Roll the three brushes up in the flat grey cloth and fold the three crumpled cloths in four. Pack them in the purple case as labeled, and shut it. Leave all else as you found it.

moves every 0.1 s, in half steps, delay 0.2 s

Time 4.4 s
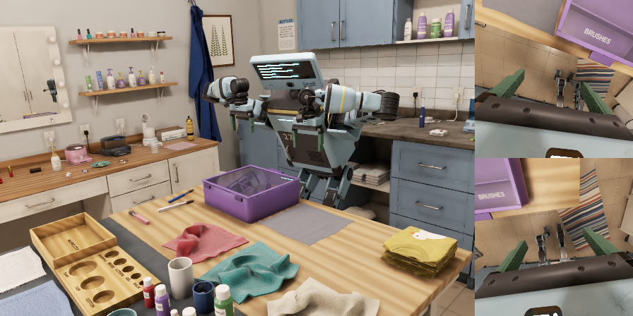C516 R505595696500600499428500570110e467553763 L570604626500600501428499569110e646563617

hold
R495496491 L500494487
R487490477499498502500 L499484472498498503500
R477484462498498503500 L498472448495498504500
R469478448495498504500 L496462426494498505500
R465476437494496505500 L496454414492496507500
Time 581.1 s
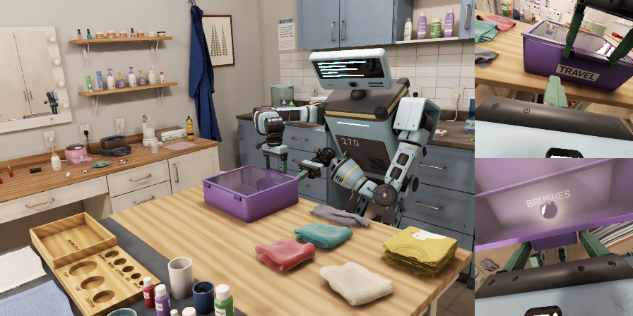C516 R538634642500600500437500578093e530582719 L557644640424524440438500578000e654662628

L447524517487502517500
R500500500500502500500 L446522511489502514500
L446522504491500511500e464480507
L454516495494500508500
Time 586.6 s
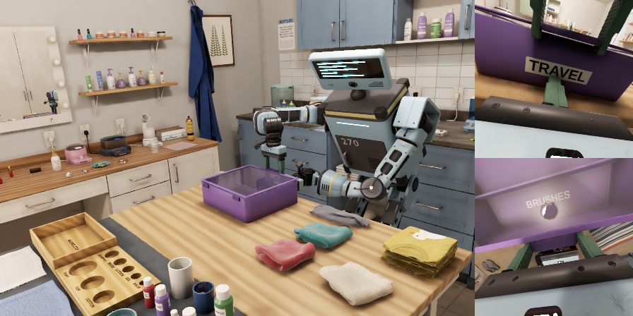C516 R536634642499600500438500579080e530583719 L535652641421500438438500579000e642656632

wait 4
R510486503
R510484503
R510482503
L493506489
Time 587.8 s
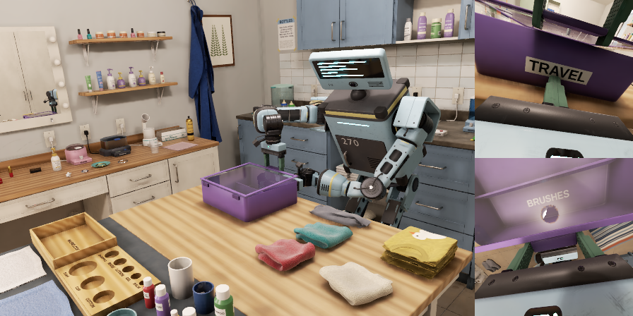C516 R536631642499600500438500579080e530581719 L534652641421499438438500579000e642656632

hold
R509500502 L498504493
R507498501 L504504498
R507498501 L509502502
R507496501 L512500507
R504494501 L513496510
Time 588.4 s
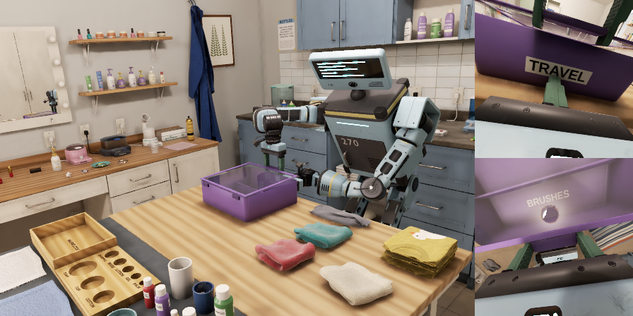C516 R536631642500600500438500579080e530581719 L535652641421499438438500579000e642656632

R503494500 L513496510
L508498506
hold
hold
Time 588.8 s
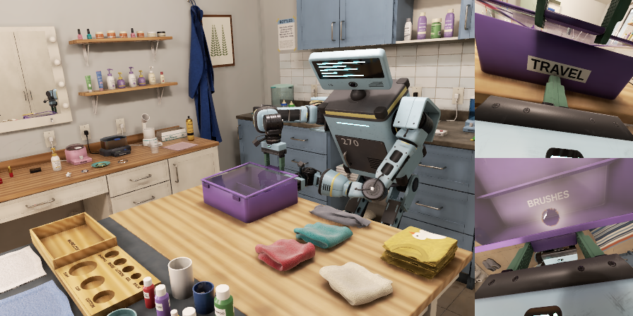C516 R537630642500600500439500579080e530581719 L537652642421500438438500579000e644657632

R503492500 L516490492501500498500
R501488498 L532480482504500495510e521510473
R501484498 L550470471506500492508e532512462
R501480498 L564462463506500492506e542514459
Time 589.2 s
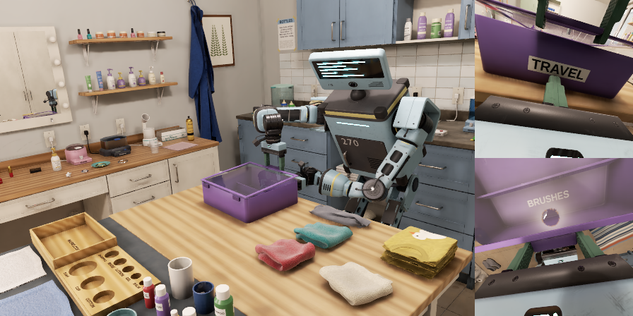C516 R537630642500600501439500579080e531581719 L538651642421501438438500579000e645658632

R500478497 L567458459507500491500e543514460
R500478497 L564456453509500489504e537510463
R500478497 L558458448511498486500e527504465
R500478497 L553458445515498481505e517498468
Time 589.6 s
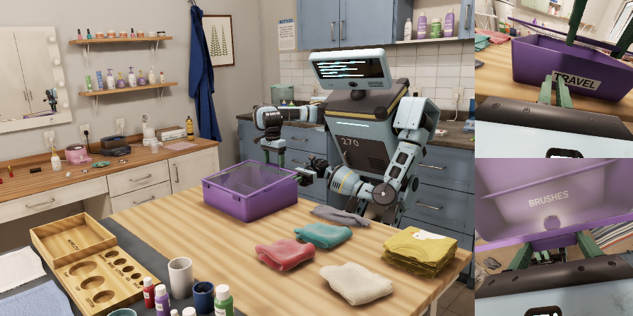C516 R536627642501600501438500579080e531579718 L551644634422509439438500579010e653661623

R500480497 L548458441519500479500e506492469
R498480496 L545456439519500479505e499488472
R498480496499498502500 L543456437517498478500e491484473
R498478496 L545458439517498478505e484480472
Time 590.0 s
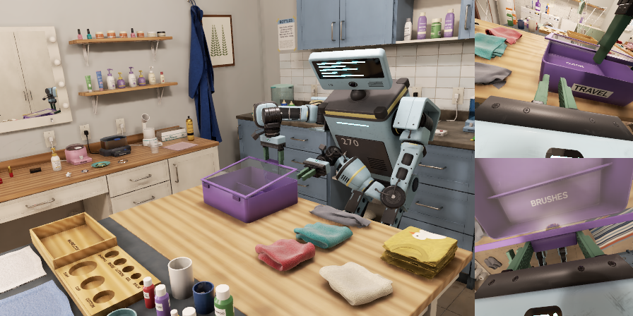C516 R536622641501600500438500579080e531577718 L563634621424528441438500579024e657660614

R498480496 L544462440517500478500
R498480496 L544464443517500478503
R496478495 L542470449514506475500
R495480496 L536478457511510476500e486474466
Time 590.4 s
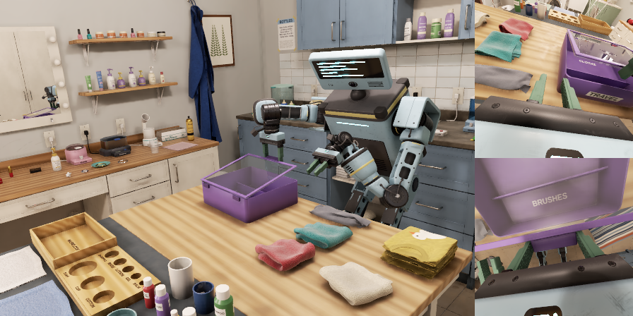C516 R536619641501600500438500579080e532576717 L571626609430545445438500579029e655656610

L521488473505508484500e498468450
L507496491e509466439
Le513462434
Le515458435
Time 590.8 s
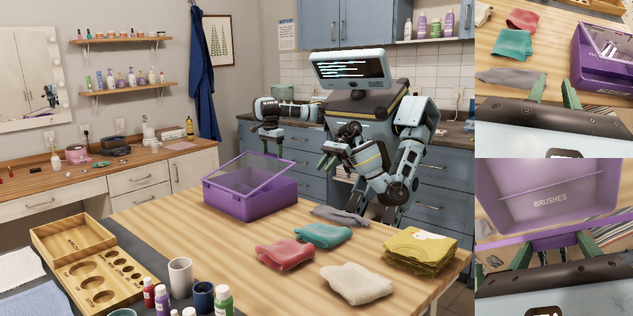C516 R535615641501600500438501579080e532574717 L579621600435560453443503582032e652651602

L499500502e515452438
Le514450443
Le513448447
Le514446450
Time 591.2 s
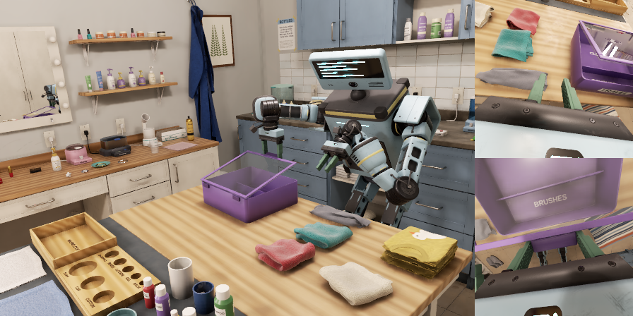C516 R535615641501600500438501579080e532574717 L579621600436560453443503582032e655641589

Le512442451
Le511440456
Le511438460
L499500502e508434463
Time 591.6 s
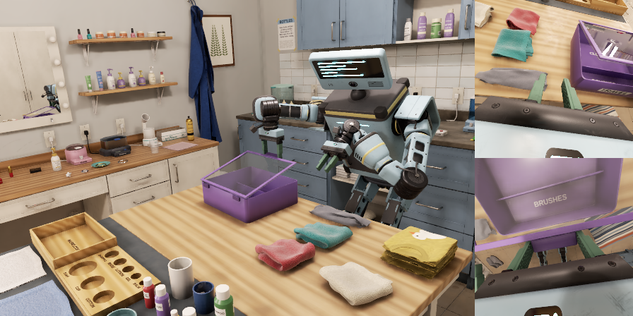C516 R535615641501600500438501579080e532574717 L579621600436560452442503582032e657629578

Le507436468
Le508432471
Le510432475
L502500501e509436479
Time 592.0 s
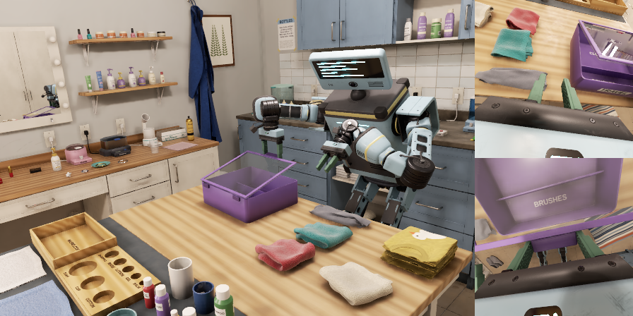C516 R535615641501600500438501579080e532574717 L579621600436560452442503582032e659612568

Le505432484
R500498497 L501500498502504497503e512430484
R498490496 L515498484504510488500e535434481
R496484495 L530496470506516476500e558452477
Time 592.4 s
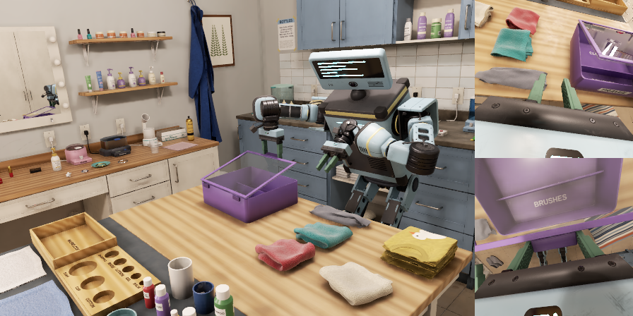C516 R535615641501600500438501579080e532574717 L579621600436560452442503582032e660601566

R495482496 L537494465508520471500e567466479
R495480494 L537492465509520472505e562478485
R495480494 L537496465509520472500e556482490
R495480494 L537494465508520471500
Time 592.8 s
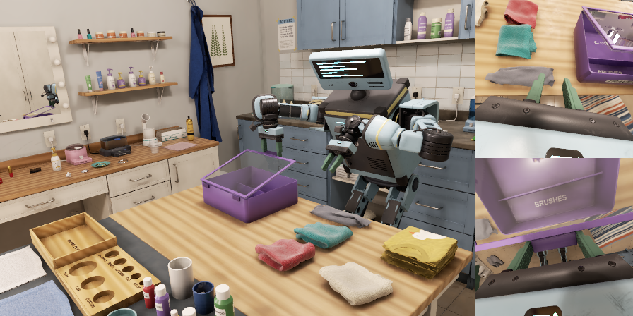C516 R534613640501600500438501579080e532573716 L584620595441570461452507587035e670590561

R495480494 L539494467508520471500
R495482494 L539496467509520472505
R493480492 L539494467509520472500
R493480492 L540492465508520471503
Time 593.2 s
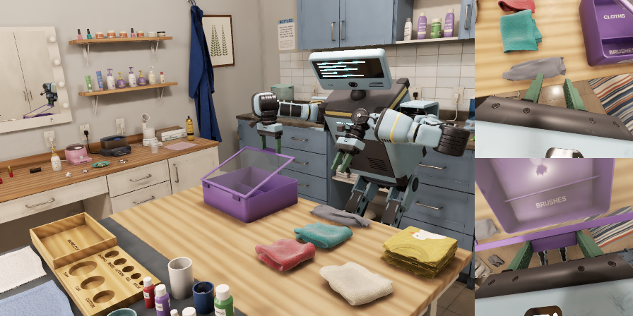C516 R533608639501600500439501579080e533571714 L593618587454585476469510595045e684586559

R493482492 L540494465508520471500
R493482492 L540494465508520471503
R493482492 L540492465508520471500
R492482491 L538492464508520471500
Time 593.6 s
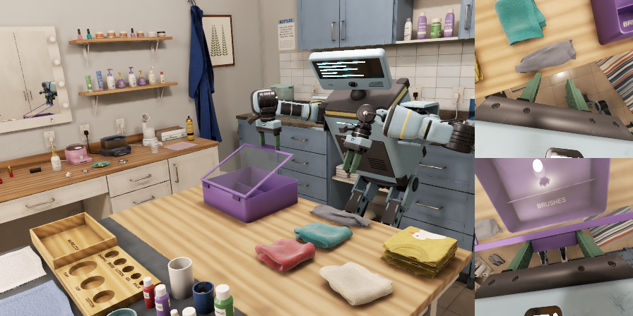C516 R532605639502600501439501579080e534569713 L601617580468594486484509598048e687584559

R492482491e506480495 L538492464508520471500e501486498
R492482491e507480498 L539492467508520473504
R493484492e506484499 L534492473507516478500
R495488494 L524496478505510484500
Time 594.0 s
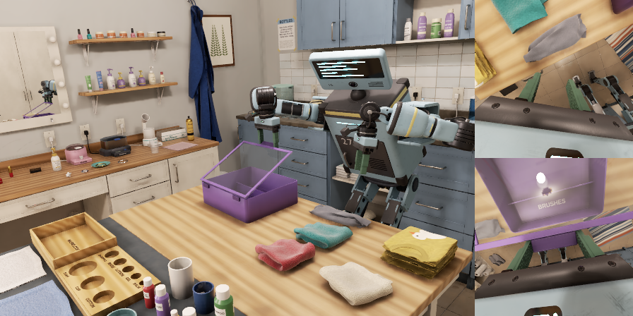C516 R531602637502600501439500579080e535567712 L609615573488599496501504600051e688582559

L511498489502506491500
hold
hold
hold
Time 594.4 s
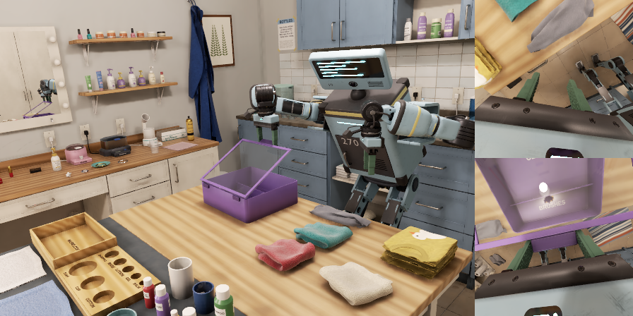C516 R530599637501600501439500579080e536565711 L614614568499600501510499599055e688581559

hold
hold
L500502497
hold
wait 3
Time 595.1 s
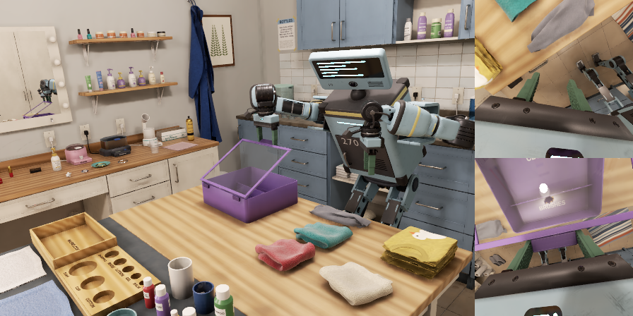C516 R530599637501600500439500579080e536565711 L614614568500600500510500599055e688581559

R500500500 B501500500
R502500501 B502501500
R505500504 B504501500
R505500506 B505501500
R507500508 B506501500
R508500509 B506501501
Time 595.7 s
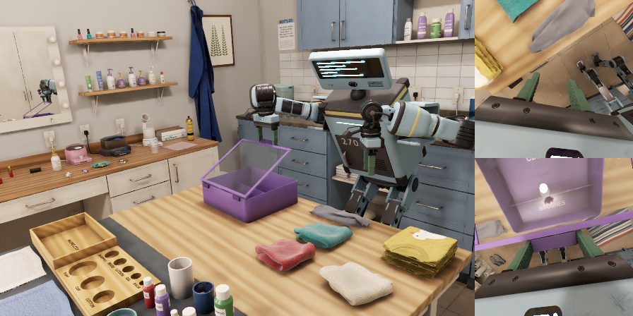C516 R530599637501600500439500579080e535565711 L614614567500600500510500599055e688581558

R509500512 B507502501
R510498513 B509502500
R513498513 B510502500
R513498515 B511502501
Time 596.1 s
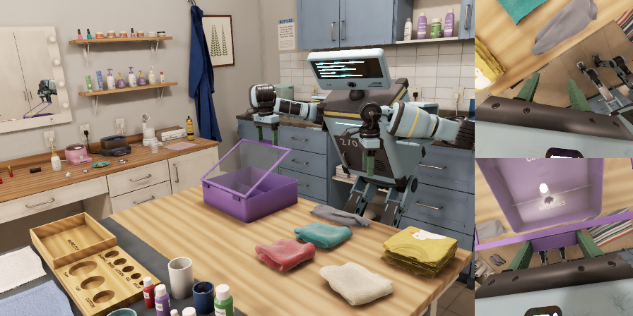C516 R530599637501600500439500579080e533565711 L612614565500600500510500599055e686581556

R514500518 B511502501
R515500519 B512503500
R517500521499498502500 B513503500
R518498522 B514503501
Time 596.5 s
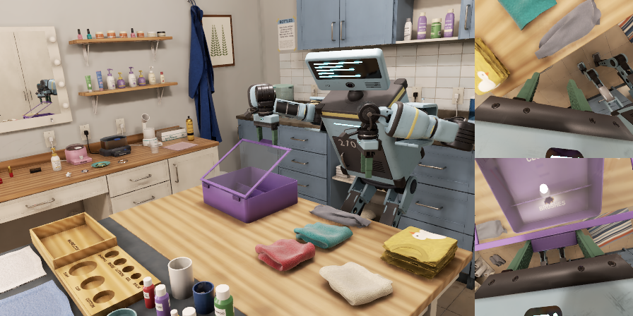C516 R530599637501600500439500579080e528565711 L609614561500600500510500600055e683581553

R518498522 B515503501
R520498523 B515503501
R520500523 B515503501
R520500526 B516504501
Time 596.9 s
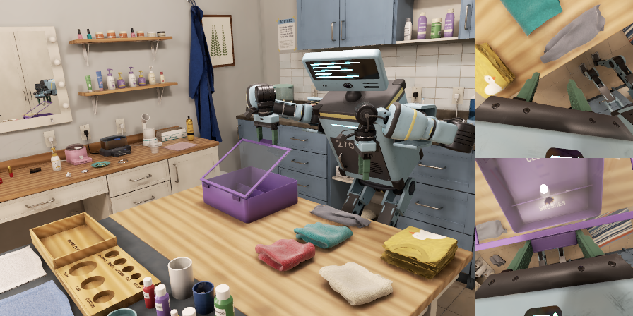C516 R530599637501600500439500579080e523565711 L605614556500600500510500600055e680581548

R520498526 B516504501
R522498524 B517504501
R523500526499498502500e500492520 B517503501
R523500526 B517503501
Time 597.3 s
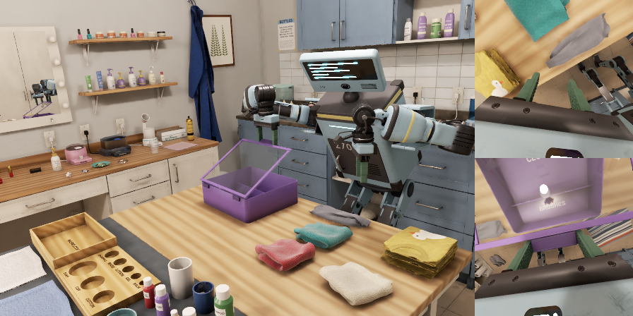C516 R530599637501600500439500579080e517566710 L601614549500600500509500600055e675581541

R520500526 B516504501
R520498526 B516504500
R522498524 B517504500
R523498526 B517503501
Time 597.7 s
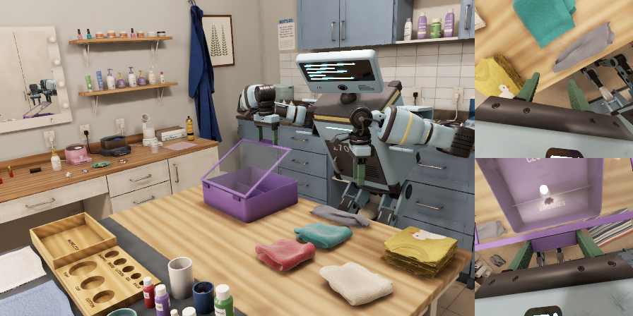C516 R530599637500600500439501579080e513565709 L597614544500600500509500600055e672581537

R520500526 B516503501
R520500523 B516503501
R519500525 B515504501
R518500522 B515504501
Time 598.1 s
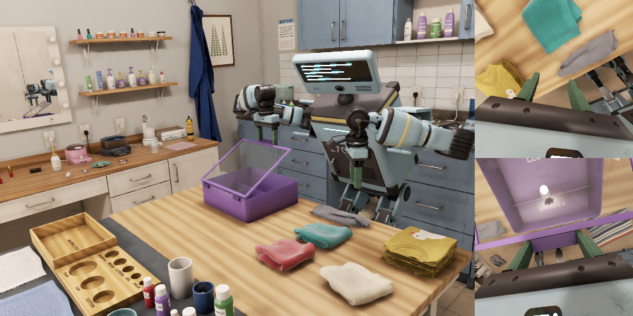C516 R530599637500600500439501579080e508565708 L593614538500600500509500600055e667581531

R518500522 B514503501
R518500519e503490515 B514503501
R517500518e503492512 B513503500
R515500517 B512502500
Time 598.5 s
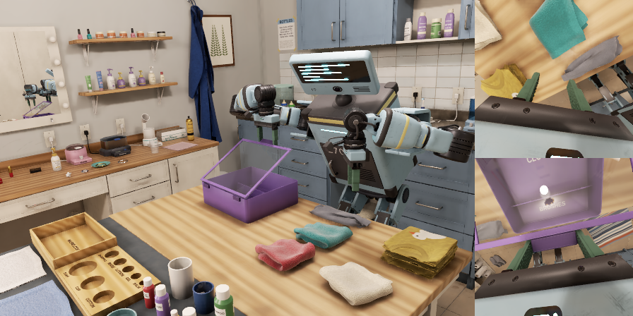C516 R530599636500600500439501579080e504565706 L589614533500600500509500600055e664581526

R515500517 B511502501
R513500515 B510502501
R512500514 B509502500
R511500511 B509502500
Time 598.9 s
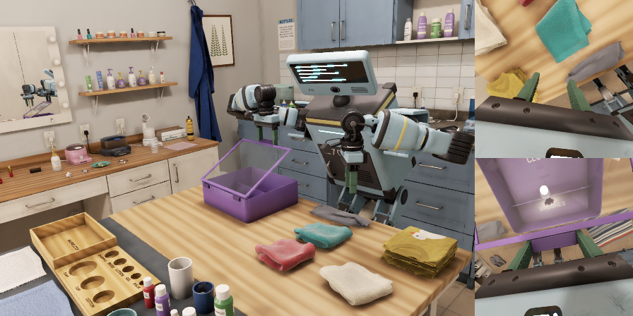C516 R530599636500600500439501579080e500565705 L586614528500600500509500600055e660581521

R510500510 B508502500
R508500509 B506502501
R506500505 B505501501
R506500502 B504501500
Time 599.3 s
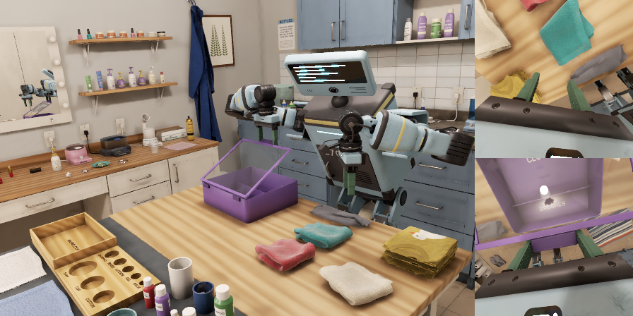C516 R530599636500600500439501579080e498565704 L584614526500600500509500600055e658581519

R504500501500496500500 B503501500
R503500500
B501500500
hold
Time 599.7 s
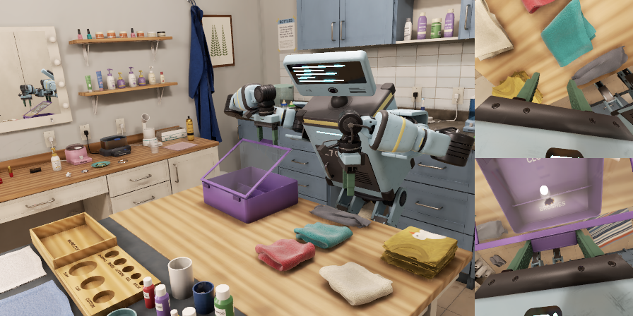C516 R530599636501600500439501579080e497565703 L583614525500600500508500600055e658581517

hold
hold
R494490495503502502500
R485476491506504505500
R475462483
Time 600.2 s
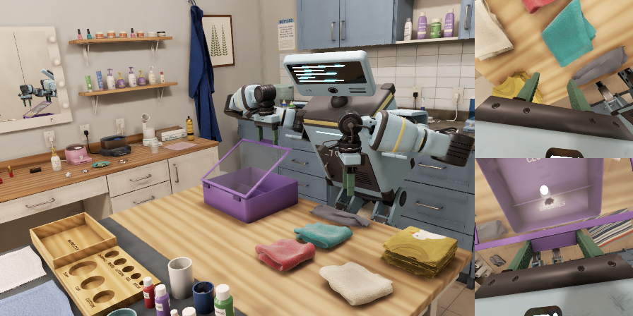C516 R530599636501600500438501579080e497565703 L583614525500600500508500600055e657581517

R468454476e510466480
R464452472e516454482
R460452469501504508500e515460481
R460454469498504509500e512472479
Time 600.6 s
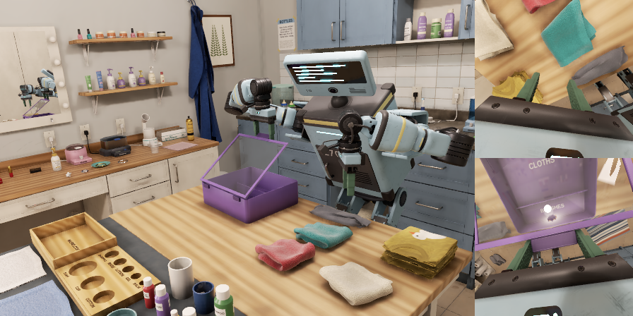C516 R525589632501600502438499579080e499559699 L583614525500600500508500600055e657581517

R457454467496504512500
R456456466493504512500
R454460465493502512500
R454462462492504514500
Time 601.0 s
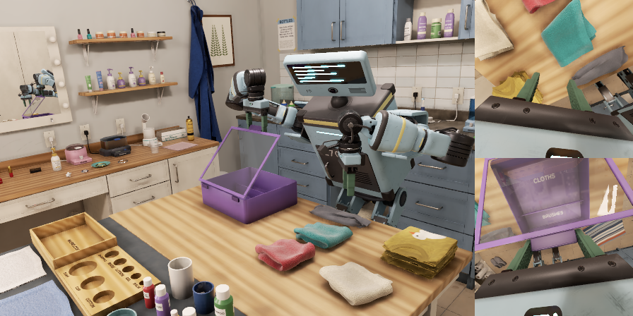C516 R518580627498600502439497579081e500555696 L583614525500600500508500600055e657581517

R452466460492504514500
R449470458492504514500
R447472457491504515500e512482479
R447476457491502515500e512482479
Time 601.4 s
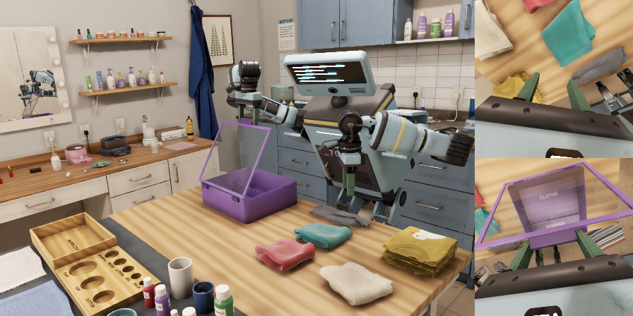C516 R509572620492600497439497579081e502552690 L583614525500600500508500600055e657581517

R446480456492502514500
R444484454492502514500
R444488454492502514500
R444492454493502515500
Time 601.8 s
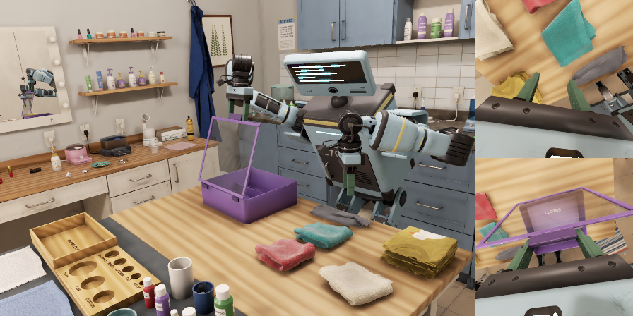C516 R499566612485598491439498579080e504549685 L583614525500600500508500600055e657581517

R443494453493502515500
R444498452492502514490
R449496461491502511460
R470498480495500506460
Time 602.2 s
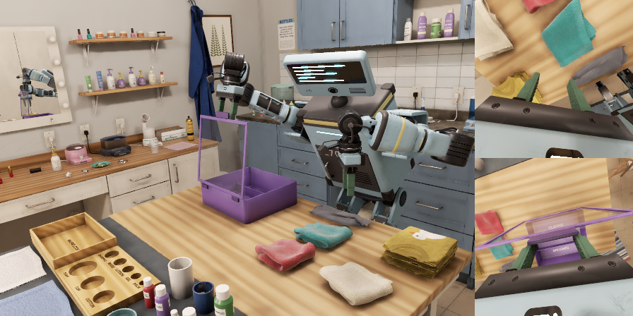C516 R487563602476596486439497579070e506548678 L583614524500600500508500600055e657581517

R489500494499500502460
R497500500499500502465
R500500500
R500498500500500500500
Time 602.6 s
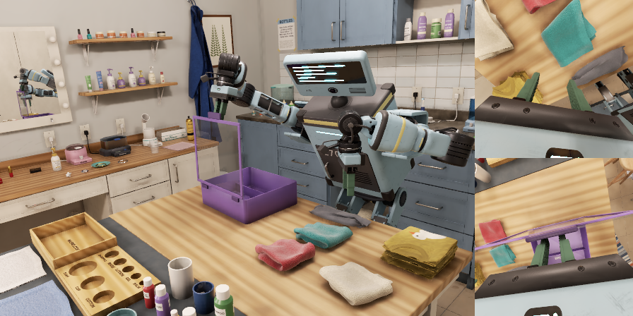C516 R482563598473595483440497580013e507548675 L583614524500600500508500600055e657581517

hold
hold
R516504512500500500509 L503502502500504500500
R533510526500500500524 L508506506500508500500
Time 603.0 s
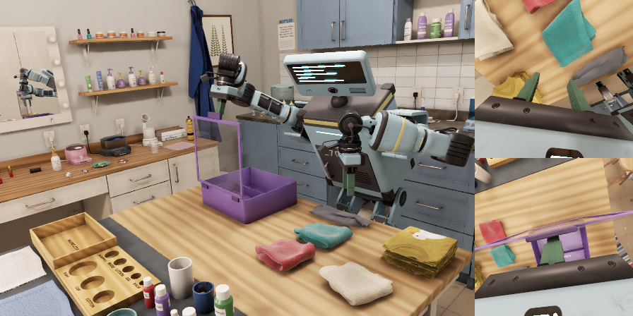C516 R482563598472595483440497580000e507548675 L583614524500600500508500600055e657581517

R551514539 L511508511500510500500
R564520545500502500509 L515510514500514500503
R569528535501512496500 L515512514500516500500
R565534520502522491505 L516514512500516500500
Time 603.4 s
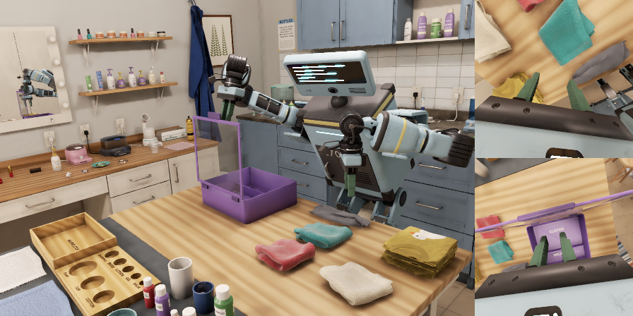C516 R490565604472595483440497580030e505549681 L585615526500600500515500599055e659582517

R562540502501528488500 L516514512500514500500
R559544492501532488504 L516514512500514500500
R557544488501534488500 L515512514500516500500
R557544488501534486504e504500478 L516512515498516499503
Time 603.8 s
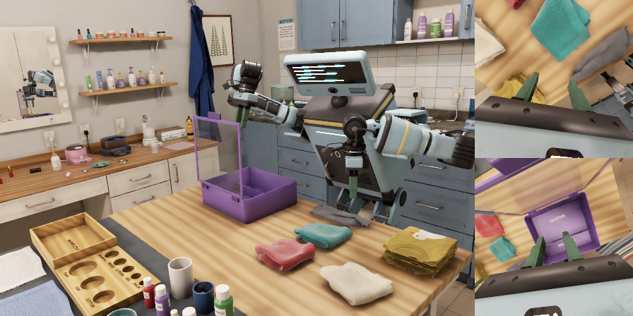C516 R505574607476596489457500590039e503551683 L589619529499600500527500596058e663584517

R557544488501534486500 L516512515498516499500
R558542487501532488505 L515512514501514498500
R558544487501532488500 L515512514501516498500
R558544487500534487504 L516512512500516500500
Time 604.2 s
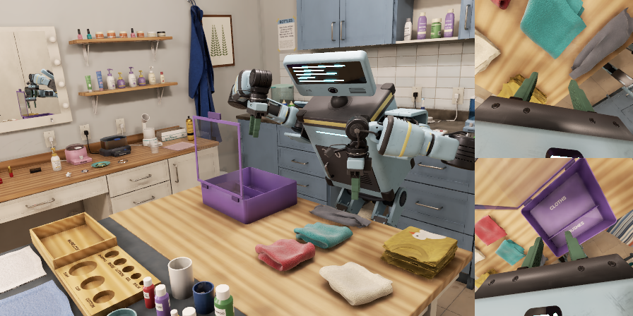C516 R516582605482598494478502598048e504551680 L592621532500600500537501593061e665585517

R557544488500534487500 L516512512500514500500
R557542488500534487504 L516512515500514500503
R558544487501534488500 L516514515500516500500
R559546485501534488504 L515514514500516500500
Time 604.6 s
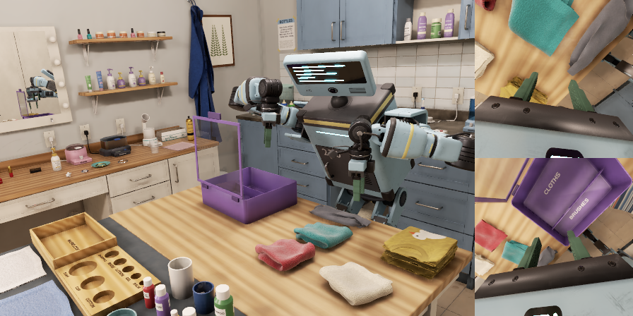C516 R529592602490599498503502600056e505553674 L595623535500600500547500588061e668586517

R558550484501534488500e506510472 L515514514500516500500
R556554483500534490506e506510472 L516516515500516500500
R555560482499532494500e509514466 L515520517500516500500
R554564479500532497505e512514461 L513522515500514500503
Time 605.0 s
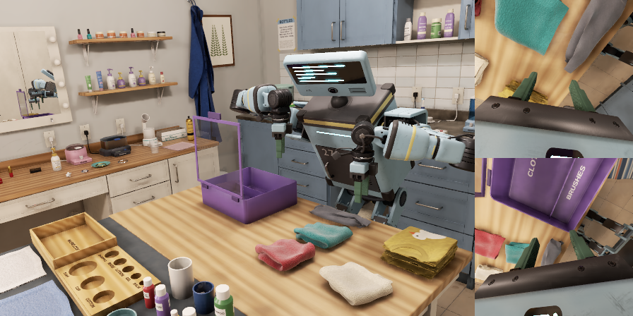C516 R543604598499600500532500595066e506556666 L599627539500600500559500581064e672587518

R554570476500532500500 L513526515500514500500
R554572473500532500505 L515528517500516500503
R554574473498532499500 L515530519501516498500
R554574473498534499505 L513532520500514500500
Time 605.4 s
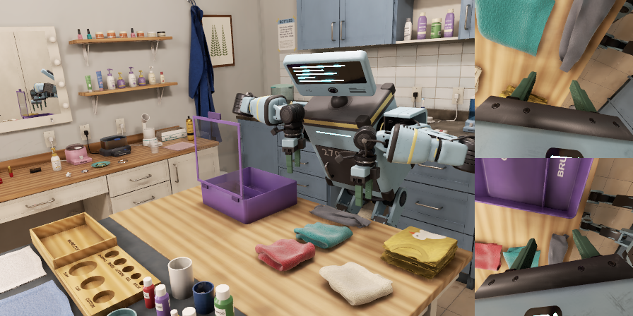C516 R553617594500600501551500586076e509558659 L602632542499600500567501575068e674589518

R552574475499534502500 L513534520500514500500
R552572475499532502503 L513532520500514500500
R543560480500526500500 L511526516500512500503
R531542486500518500500e519516472 L507518511500510500500
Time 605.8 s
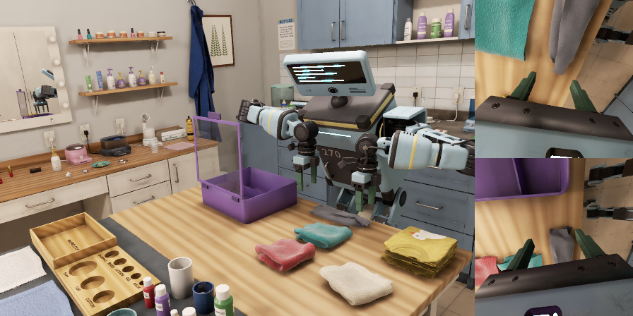C516 R564633588499600500570500571085e514564647 L605639546500600500574500567068e677591519

R513522493498510499500e510506487 L504510505
R504506498e501500498
R500500500e499500502
Re501498498 Le501494498
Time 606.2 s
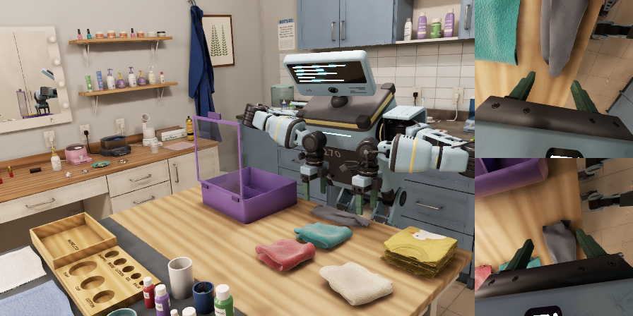C516 R570641586500600500578500562084e518568640 L606642548500600500578500562071e678592519

L500500500
hold
hold
hold
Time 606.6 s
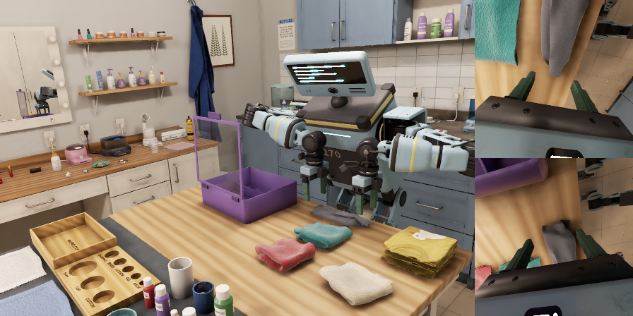C516 R570641586500600500578500562084e518568641 L606642548500600500578500562071e678592519

R500508500500498500500 L500508500500498500497
R502516501500496500497 L500516503500498500494
R503526500502496501500 L500526503500496500500
R503532500502496501500 L500532503500494500497
R501534498500494500500 L500536503501494498500
